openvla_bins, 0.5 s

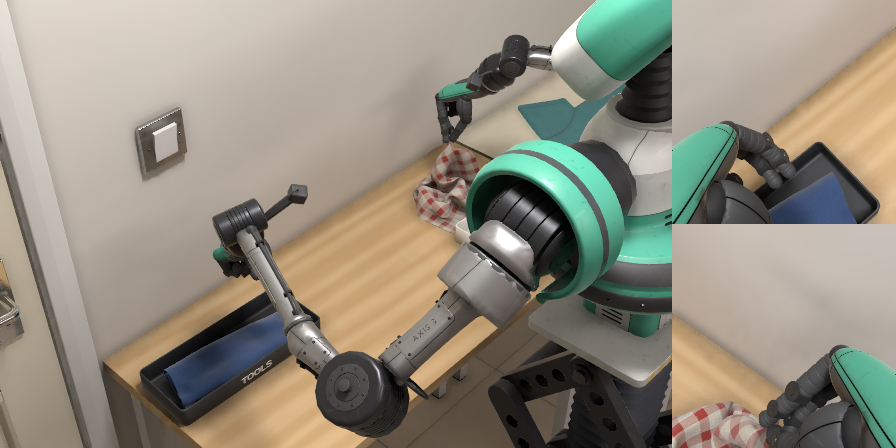R 226 -176 1952, -5 84 53, -77 -37 51, 0, tips 16 40 122, 27 48 125, 5 40 122, -10 42 56, -22 42 51. L -114 89 1613, 32 73 60, 49 42 -76, 41, tips 15 -19 124, 24 -75 125, 6 -75 125, -10 -40 66, -21 -39 60. Base. Camera 1227, -3 -78 -62

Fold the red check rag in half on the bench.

93 121 47 99 122 154 0 128 128 128 128 128 128 128 128 128 128 128 128 128 128 128 159 97 136 149 158 117 111 128 128 128 128 128 128 128 128 128 128 128 128 128 128 128 128 128 128
